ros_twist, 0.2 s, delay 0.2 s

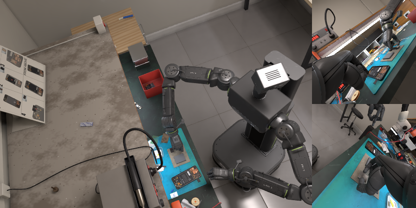R 475 -167 15, 0 0 -100, 32 95 0, 9, tips 15 23 91, 15 52 92, 5 37 56, -8 33 51, -18 32 46. L 467 80 82, 42 -45 -79, -54 57 -62, 0, tips 18 -37 68, 15 -38 104, 5 -37 63, -8 -34 56, -19 -32 50. Base. Camera 790 431 1657, -20 -48 -85, -78 61 -16

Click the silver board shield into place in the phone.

right_twist: {linear: {x: 0.017, y: 0.109, z: 0.027}, angular: {x: 0.00, y: 0.01, z: 0.04}}
right_gripper: {position: 0.000}
right_thumb: {thumb_x: 0.000, thumb_y: 0.000, thumb_z: 0.000}
right_index: {index_x: 0.000, index_y: 0.000, index_z: 0.000}
right_middle: {middle_x: 0.000, middle_y: 0.000, middle_z: 0.000}
right_ring: {ring_x: 0.000, ring_y: 0.000, ring_z: 0.000}
right_little: {little_x: 0.000, little_y: 0.000, little_z: 0.000}
left_twist: {linear: {x: 0.000, y: 0.000, z: 0.000}, angular: {x: 0.00, y: 0.00, z: 0.00}}
left_gripper: {position: 0.000}
left_thumb: {thumb_x: 0.000, thumb_y: 0.000, thumb_z: 0.000}
left_index: {index_x: 0.000, index_y: 0.000, index_z: 0.000}
left_middle: {middle_x: 0.000, middle_y: 0.000, middle_z: 0.000}
left_ring: {ring_x: 0.000, ring_y: 0.000, ring_z: 0.000}
left_little: {little_x: 0.000, little_y: 0.000, little_z: 0.000}
cmd_vel: {linear: {x: 0.000, y: 0.000}, angular: {z: 0.00}}
